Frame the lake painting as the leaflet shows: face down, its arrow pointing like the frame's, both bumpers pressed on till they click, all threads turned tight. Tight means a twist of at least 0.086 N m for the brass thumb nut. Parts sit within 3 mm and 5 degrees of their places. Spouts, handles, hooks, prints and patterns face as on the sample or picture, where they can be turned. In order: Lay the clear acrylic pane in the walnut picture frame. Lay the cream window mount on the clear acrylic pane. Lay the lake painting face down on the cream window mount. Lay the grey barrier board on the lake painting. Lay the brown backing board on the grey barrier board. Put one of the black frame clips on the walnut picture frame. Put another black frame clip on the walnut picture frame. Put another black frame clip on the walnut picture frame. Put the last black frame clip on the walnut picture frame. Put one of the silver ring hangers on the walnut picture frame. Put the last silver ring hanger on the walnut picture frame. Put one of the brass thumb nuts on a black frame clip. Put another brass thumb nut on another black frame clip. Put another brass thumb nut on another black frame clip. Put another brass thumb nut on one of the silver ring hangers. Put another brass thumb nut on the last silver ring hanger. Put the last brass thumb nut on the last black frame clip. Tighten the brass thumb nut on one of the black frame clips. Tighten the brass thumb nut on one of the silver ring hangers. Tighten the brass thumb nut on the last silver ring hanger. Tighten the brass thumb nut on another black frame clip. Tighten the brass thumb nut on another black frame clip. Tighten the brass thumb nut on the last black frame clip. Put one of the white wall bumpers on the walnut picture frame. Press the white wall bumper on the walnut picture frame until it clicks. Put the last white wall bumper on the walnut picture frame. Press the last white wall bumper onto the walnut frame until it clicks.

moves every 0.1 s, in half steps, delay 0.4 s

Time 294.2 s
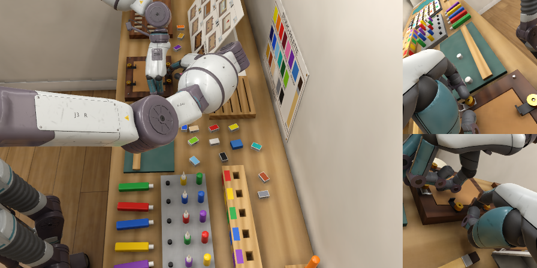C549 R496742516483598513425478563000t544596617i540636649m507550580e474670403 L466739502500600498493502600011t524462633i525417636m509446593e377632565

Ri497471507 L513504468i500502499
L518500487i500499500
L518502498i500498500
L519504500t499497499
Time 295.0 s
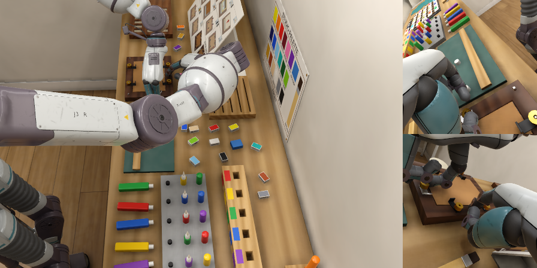C549 R496741516483598513425478563000t544596617i540636650m507550580e474669403 L466740497500600498493502600011t525466634i526422635m509446593e380632565

L499502529t500498500
L492502517t501501501
L485504509i500501500
L482504509
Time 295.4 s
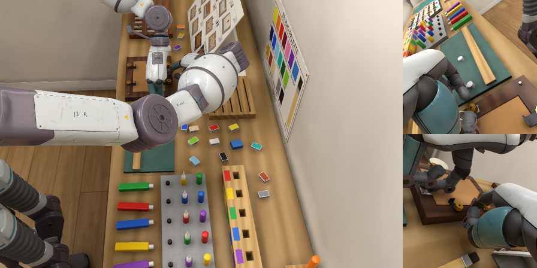C549 R496742516483598513425478563000t544596617i540636650m507550580e474670403 L468740500500600498494502600008t524462633i526421635m509446593e380633565

L481506512t500501500i500504499
L485506509
Ri497470506 L494506487i501507498
L507506465i501507498
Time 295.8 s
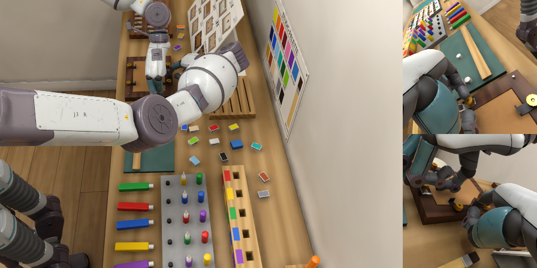C549 R496742516483598513425478563000t544596617i540637650m507550580e473669403 L466739502500600498493502600010t524462633i526417636m509446593e378632565

L513504468i500502499
L515502486i500499500
L518502498i500498501
L519504500
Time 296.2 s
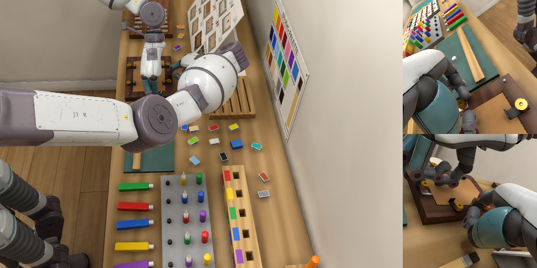C549 R496741516483598513425478563000t544596617i540636650m507550580e474669403 L463740500500600498493502600009t524463633i526422635m509446593e377632565

Ri497472506 L519504500t498496499
L517504504
L513504518t498495499
L507504534t498495499
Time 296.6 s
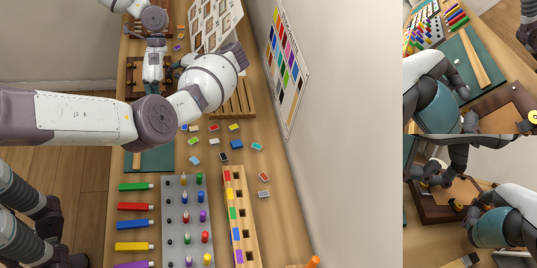C549 R496741516483598513425478563000t544596617i540635650m507550580e474669403 L466740497500600499493501600011t526465634i526422635m509446593e380633565

L497504530t499498499
L492504517t500501500
L485504509t501502500i500501499
Ri497472507 L480506510
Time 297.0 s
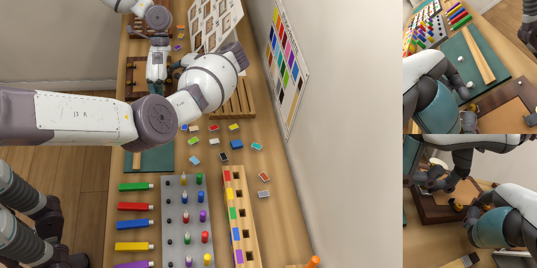C549 R496742516483598513425478563000t544596617i540636649m507550580e473670403 L468740500500600498494502600008t524462633i526421636m509446593e380633565

L480506513i500504498
L485506509
L494506487i501507498
Ri497470507 L506506464i501507497e518500498
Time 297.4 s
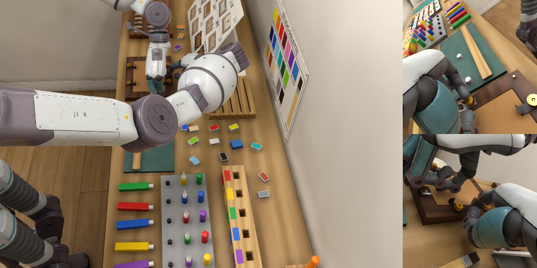C549 R496742516483598513425478563000t544596617i540636649m507550580e473669403 L466739502500600498493502600010t524462633i526417636m509446593e377632565

L513504468i500503499
L515502486i500499500
L518502498
L522502501i500498501
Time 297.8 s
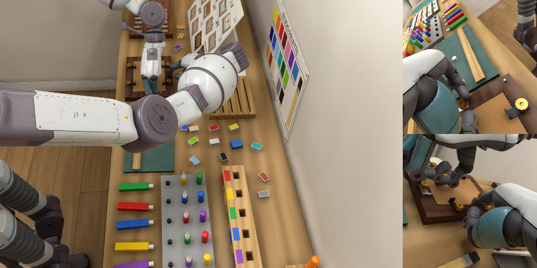C549 R496741516483598513425478563000t544596617i540636650m507550580e474670403 L463740500500600498493502600009t524463633i526421635m509446593e377632566

L522504501
L517504501t497496499
L505504509
L494504518t498495499
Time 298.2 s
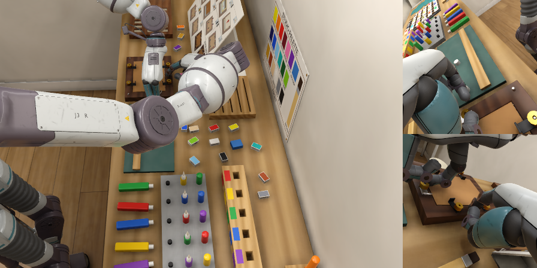C549 R496741516483598513425478563000t544596617i540636650m507550580e474670403 L465740497500600499493501600011t526465634i526422634m509446593e380632565

L494504518t499496499
Lt500499499
Lt501501500
hold
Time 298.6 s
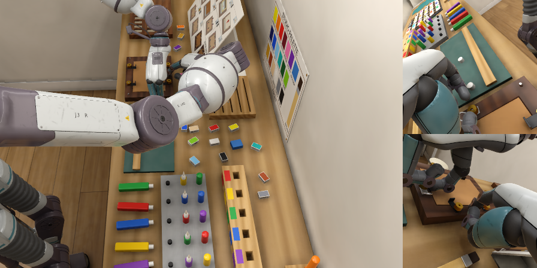C549 R496742516483598513425478563000t544596617i540636650m507550580e474670403 L467740498500600498493502600009t523463633i526421635m509446593e380632565

Ri496471506 Lt501502501
hold
L506504506
L514504515
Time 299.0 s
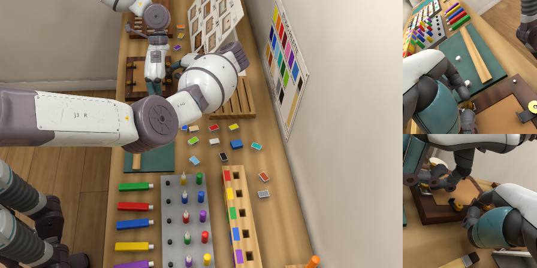C549 R496741516483598513425478563000t544596617i540636650m507550580e474670403 L466740500500600498494502600008t523461633i526421635m509446593e379632565

Ri497472506 L510502517
L501502513
L490504511
L484504508i500502500
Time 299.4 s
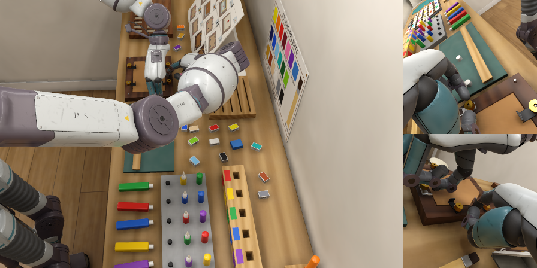C549 R496741516483598513425478563000t544596617i540636650m507550580e474670403 L467740501500600498493502600009t524463633i526421635m509446593e380633565

L480506510
L481508512i500505499
L488508500
L500508474i501507498
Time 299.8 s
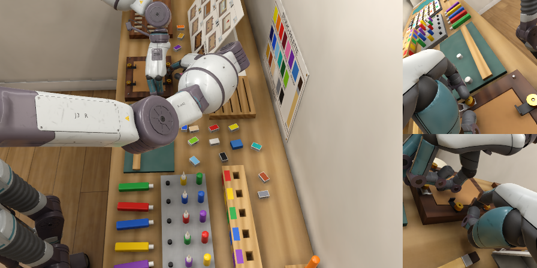C549 R496742516483598513425478563000t544596617i540636649m507550580e474670403 L466739502500600498493502600011t524463633i526417636m509446593e378632565

L510506463
L516504476i500500499
L517502494i500498500
L519502500t499498499
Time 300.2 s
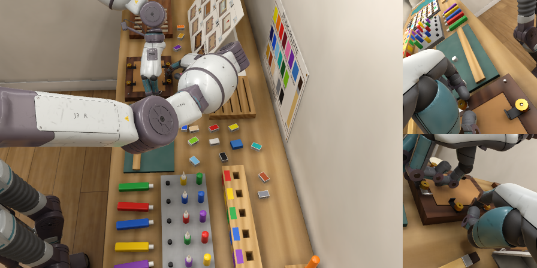C549 R496741516483598513425478563000t544596617i540636649m507550580e474670403 L463740500500600498493502600009t524463634i526422635m509446593e377632566

L519502500
L519504500t497496498
Ri497472507 L515504509t497495498
L512504528t496495498
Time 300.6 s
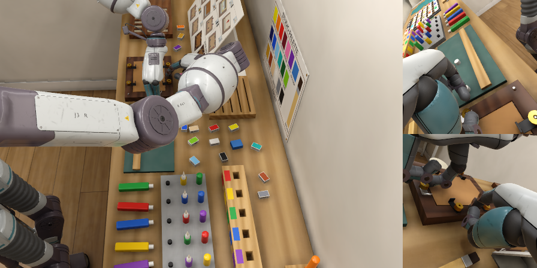C549 R496741516483598513425478563000t544596617i540636650m507550580e474670403 L465740497500600499493501600012t526466634i526421635m509446593e379633565

L504504533t498495498
L495504522t500499500
L487504513t502501501
L482504509
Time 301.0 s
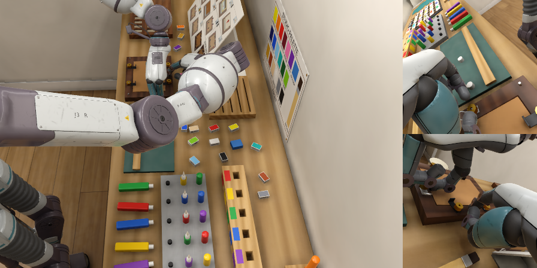C549 R496742516483598513425478563000t544596617i540637649m507550580e474670403 L468740500500600498493502600008t523462633i526421635m509446593e381633565

Ri497470507 L480506510t501502501i500503500
L481508512
Ri497469507 L488508500i501505499
L500508474i501507498e512498497
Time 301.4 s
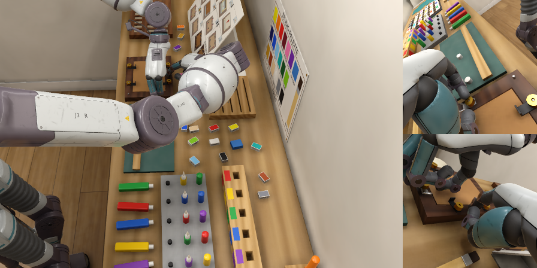C549 R496742516483598513425478563000t544596617i540637649m507550580e474670403 L466739502500600498493502600010t524462633i526417636m509446593e378632565

L510504463
L516502476i500500499
Ri496470506 L515504493i500499500
L518504498i500498500
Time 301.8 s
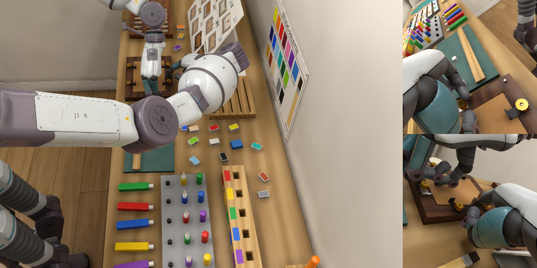C549 R496742516483598513425478563000t544596617i540636650m507550580e474670403 L463740500500600498493502600009t524463633i526421635m509446593e377632566

L520504502t498496499
L519504500
L515504509t498495498
Ri497472506 L512502528t498494498
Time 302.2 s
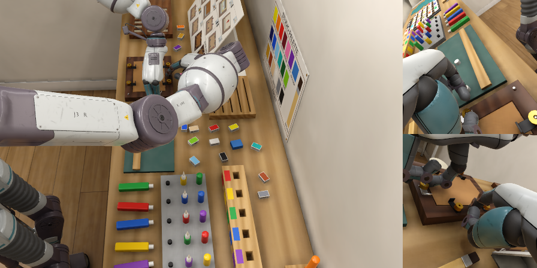C549 R496741516483598513425478563000t544596617i540635650m507550580e474670403 L465740497500600499493501600012t526466634i526422635m509446593e380632565

L504504533t498495498
L496504524t500499500
L488504512t501502500
L484504508t501502501
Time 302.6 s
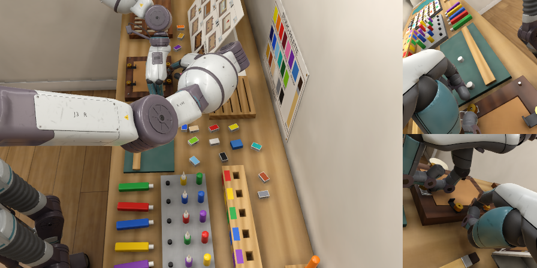C549 R496741516483598513425478563000t544596617i540636650m507550580e474670403 L468740500500600498494502600008t524462633i526421635m509446593e381633565

L480504510i500503500
L482506513
L488508500i501506499
Ri497472506 L500508474
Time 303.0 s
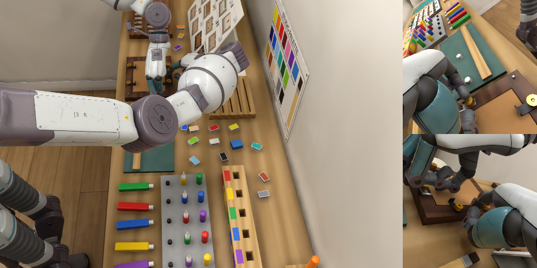C549 R496741516483598513425478563000t544596617i540636650m507550580e474670403 L466739502500600498493502600010t524462633i526418636m509446593e378632565

L510504463
L516502476i500499500
L517502494
L519504500
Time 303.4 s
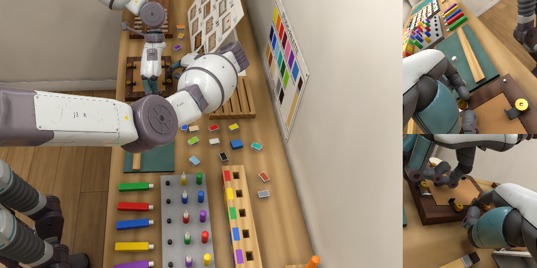C549 R496741516483598513425478563000t544596617i540636650m507550580e474670403 L463740500500600498493502600008t524462633i526422635m509446593e377632566

L522504501
L522504501t495497499
L516504507t493497499
Ri497474506 L508504516t492496499
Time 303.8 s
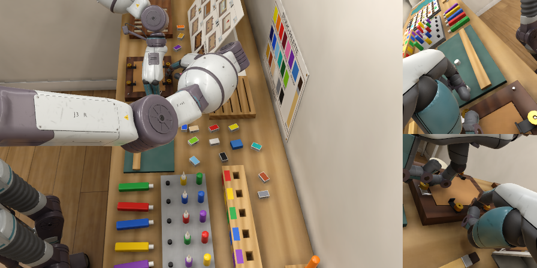C549 R496741516483598513425478563000t544596617i540635650m507550580e474670403 L465740497500600499493501600011t528465634i526421635m509446593e379633565

L499504517
Ri497474507 L497504511t499499499
Lt502501500
Ri498473507 Lt503501500
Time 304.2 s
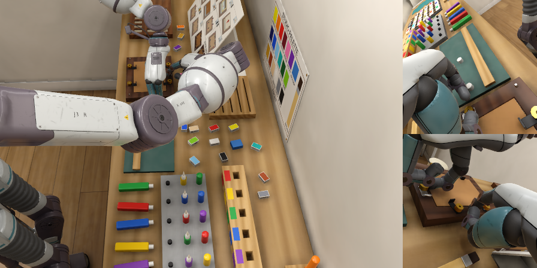C549 R496741516483598513425478563000t544596617i540635650m507550580e474670403 L467740498500600498493502600009t523463633i526421635m509446593e380633565

L502504503
Ri498473506 L505504504500488500500i500501500
L505506504500468500500t501496499i501504499m500500498
Ri498473506 L505504504498450501500t500499500i500501500m500500499
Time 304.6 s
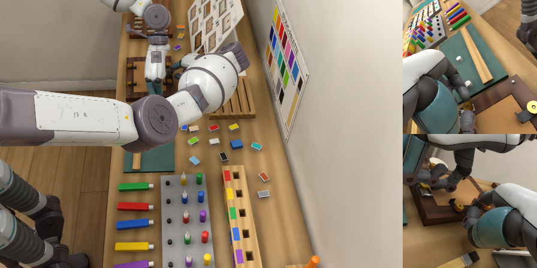C549 R497741516483598513425478563000t544596617i539636650m507550580e474670403 L467740499500600498494502600008t523462633i526421635m509446593e379633565

L503504505498436501500t500497499i500503499e459478513
L501504506500436500500t500501501i500499501m500500501
L502504503499448498500
Ri498475506 L502502503499466498500t500499501i500499501
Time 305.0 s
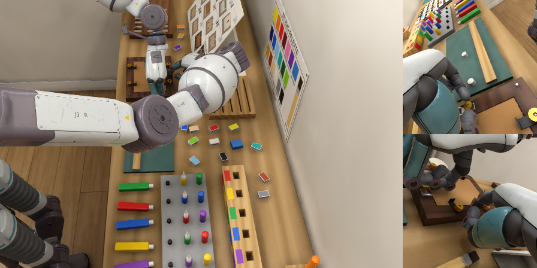C549 R496741516483598514425478563000t544596617i540635650m507550580e474670403 L467740500500600499472501596005t524460632i527423635m509446592e375632566

L501502502499484498500t500496500
Lt500495500
Lt500496500
Lt500500499i500502499
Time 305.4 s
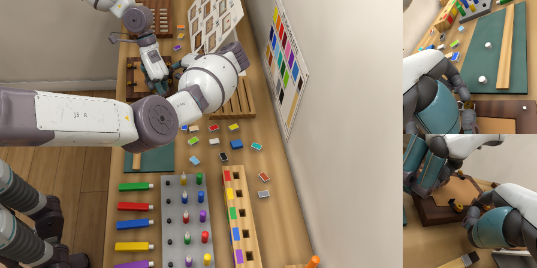C549 R496741516483598514426478563000t544596617i540635650m507550580e474670403 L467740500500600499438501578006t524460633i527423636m509446593e369627568

Lt501496497i501506497m500500498
Lt501491495i502511495m500501496
Ri498475505 Lt502487494i502513494
Ri498476505 L504504502500510500500i502511495m500500496
L504504502501528502500t502487494i502512495m500500496
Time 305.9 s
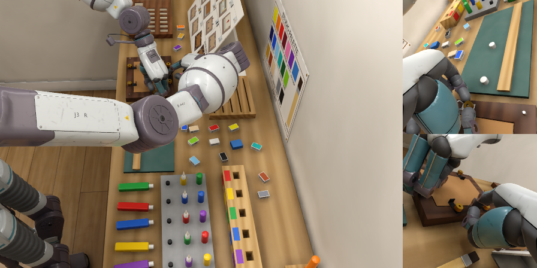C549 R496741516483598514426478563000t544596617i540635650m507550580e474670403 L467740500501600499437502577002t524457633i527424635m509446593e368627568

L506504501501540502500m500500496
Ri498475506 L504504500498544501500t501486494m500500496
L503506501498546501500i502512494m500500496
L503506501500546500500
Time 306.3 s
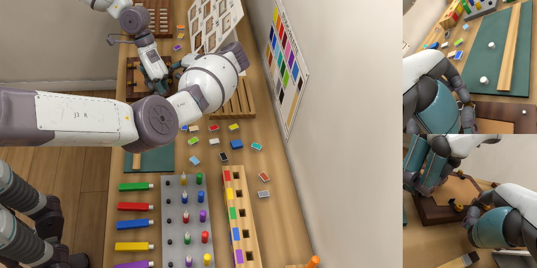C549 R496742516483598513426478563000t544596617i540636649m507550580e474670403 L467740500501600499441502581000t525456632i527426634m509446588e370628568

L502506499501546502500t500486493m500500496
Ri498474507 L502506499499546503500
L502506499499544503500e547506488
L502506499501544502500m500498499
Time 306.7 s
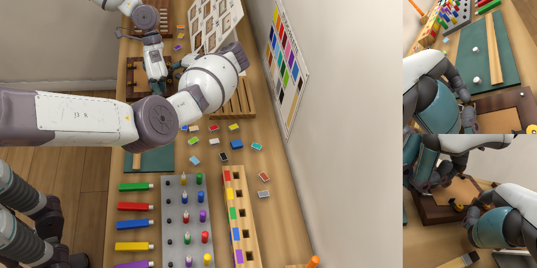C549 R497742516483598513426478563000t544596617i540636649m507550580e474670403 L467740500501600498471502596000t526456633i527427635m509446583e375631566

L502506499501546502500
L502506499501546502500
L500506500501536502500
L500506500501518502500
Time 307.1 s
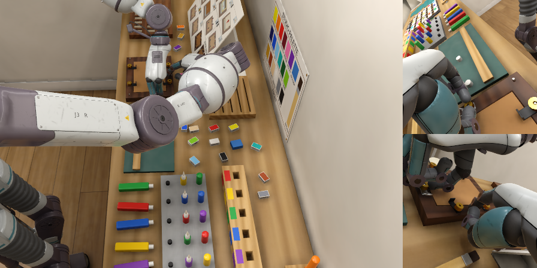C549 R497742516483598513426478563000t544596617i540637649m507550580e474670403 L467740500500600498504502600000t526456633i527427635m509446580e384633564

hold
hold
L502502503500500500500
hold
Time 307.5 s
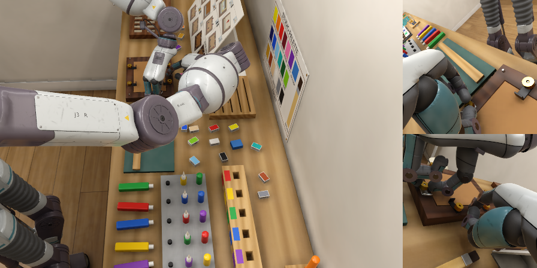C549 R497742516483598513426478563000t544596617i540637649m507550580e474670403 L467740499500600498531502595000t527456633i527427635m509444579e390634561

hold
hold
Lt499491496i502508496
Lt500499499i500502499
Lt500501500i500499500
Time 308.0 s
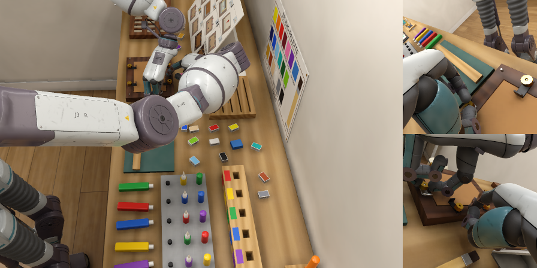C549 R497742516483598513426478563000t544596617i540636649m507550580e474670403 L467740499500600499532501595000t527456633i527427635m509444579e390634561

hold
Lt500501500i500499500
Lt500502500i500499500
Ri497473507 Lt500504500i500497500
Lt500504500
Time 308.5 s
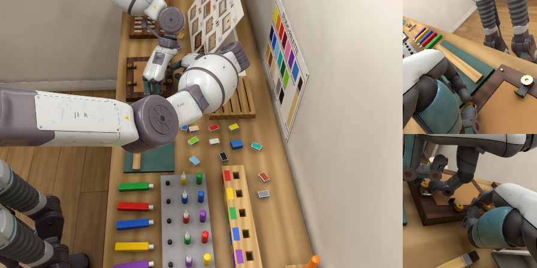C549 R497742516483598513426478563000t544596617i540636649m507550580e474670403 L467740499500600499532501595002t527457633i527425636m509444579e390634561

Lt500502500
Lt499501500m500501506
L501502502t498500500m500500507
L501494502m500500507
L502488503499494503500m500500507
L503488505498480501500t499500500m500501506
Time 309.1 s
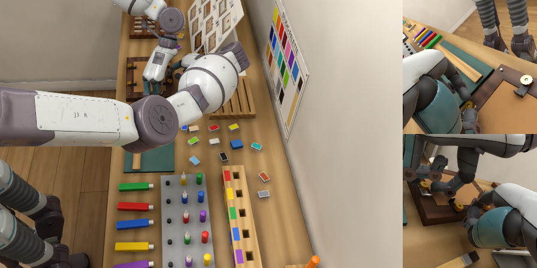C549 R497741516483598513425478563000t544596617i540636650m507550580e474670403 L467740499500600499532501595007t527461633i527422636m509444579e391634561

Ri498473506 L504492507500462500500m500501505
L506496510500446500500
L507500512497436499500
L507502512497432499500m500500501
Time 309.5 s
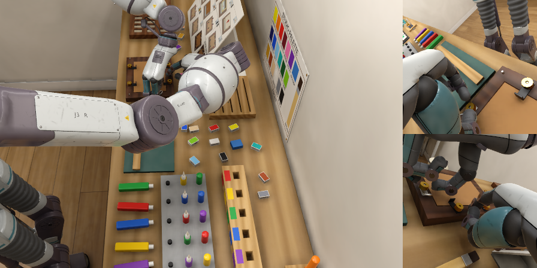C549 R497741516483598513425478563000t544596617i540636650m507550580e474670403 L467738499499600499528502596007t525461633i527422636m509445589e388633562

L509502511499432498500i500501500
Ri497475506 L509502511499432498500
L506502510499434498500
L505504509499444498500e473474510
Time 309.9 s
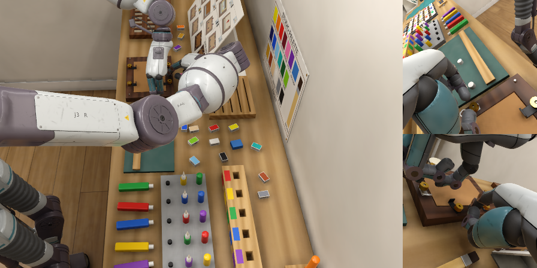C549 R496741516483598513426478563000t544596617i540635650m507550580e474670403 L468736501499600498487501599007t524461633i527422636m509446592e377630566

L506502506499460498500
L505502504499480498500
Ri498475506
hold
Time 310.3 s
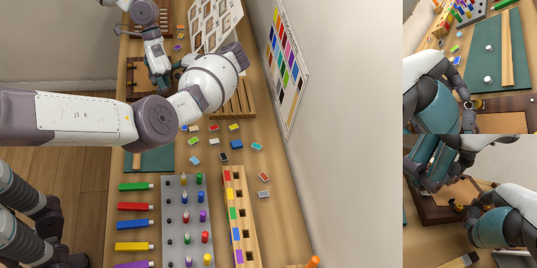C549 R496741516483598514426478563000t544596617i540635650m507550580e474670403 L469736503500600499441501581006t524461633i527423636m509446593e369626569

hold
Ri498476505 L498504497500504500500
L493506493500508500500
L491510489500510500500
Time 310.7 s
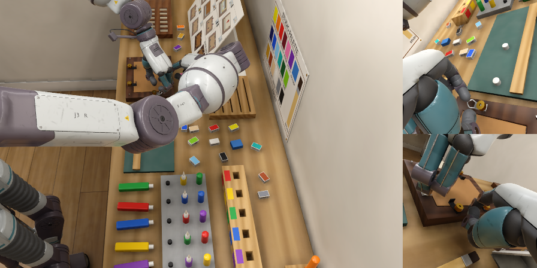C549 R496741516483598514425478563000t544596617i540636650m507550580e474670403 L470736503501600498431502572006t524461633i527423636m509446593e367625569

Ri498475506 L491512489500510500500
L496516493
L500518500
L501518502
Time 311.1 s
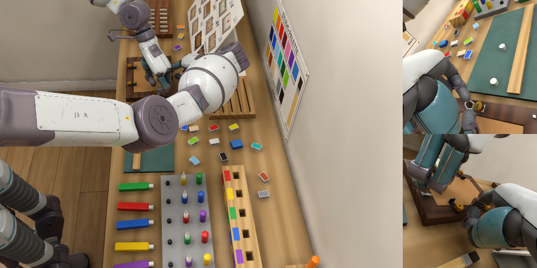C549 R497742516483598513425478563000t544596617i540636649m507550580e474670403 L468736502501600499434502575006t524461633i527423636m509446593e367625569

Ri498474507 L504514502t500499500i500502500
L504508502t500495500i501505500
hold
Ri498474507 Lt500499500i501505500
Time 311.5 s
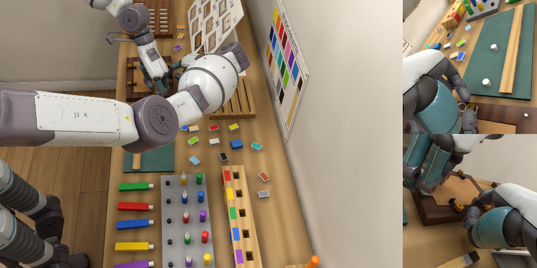C549 R497742516483598513425478563000t544596617i540636649m507550580e474670403 L467739500501600499436502577006t524461633i527423636m509446593e368627568

Lt500499499i500502499
Lt501494497i501507496m500500497
Lt502488494i502512493m500501496
L502504503t501486494i502513493
